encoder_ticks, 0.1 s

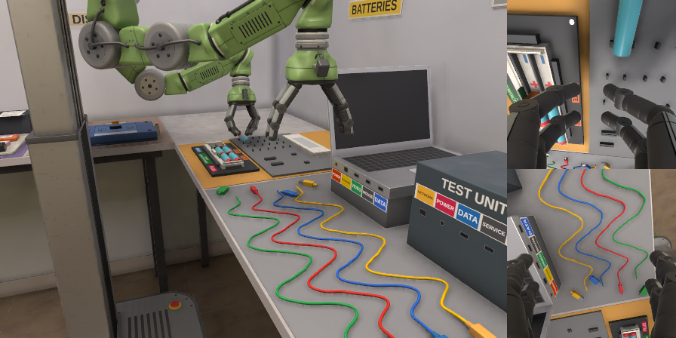R joints 41 -18 95 38 116 153 -94, 392 -469 185, 0 0 -100, -98 19 0, 126, tips 18 -74 147, 18 74 147, -18 74 147, -18 -74 147. L joints -7 -19 48 83 79 -148 -103, 416 77 59, -7 -29 -95, 100 2 -7, 24, tips 18 20 146, 18 -20 146, -18 -20 146, -18 20 146. Torso joints 781. Base. Camera 70 -1122 356, 29 90 -33, 95 -31 -1
2517,1841,3132,2476,3365,3789,974,126,18,-74,147,18,74,147,-18,74,147,-18,-74,147,1963,1830,2597,2996,2950,363,872,24,18,20,146,18,-20,146,-18,-20,146,-18,20,146,781,0,0,2048

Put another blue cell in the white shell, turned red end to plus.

2517,1841,3132,2477,3365,3788,975,126,18,-74,147,18,74,147,-18,74,147,-18,-74,147,2087,1859,2546,3007,2975,398,737,24,18,20,146,18,-20,146,-18,-20,146,-18,20,146,781,0,0,2048
